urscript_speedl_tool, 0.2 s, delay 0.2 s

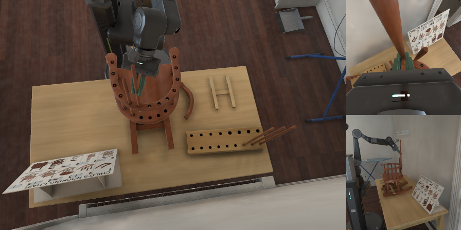R -65 760 329, -17 75 -63, -96 0 27, 10. Base. Camera 1303, 7 95 31, 100 -7 0

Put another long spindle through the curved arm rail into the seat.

speedl(in_tool([-0.090, -0.001, 0.103, 0.00, 0.00, 0.00]), a=5)
rq_move(254)
set_base([0.000, 0.000, 0.00])
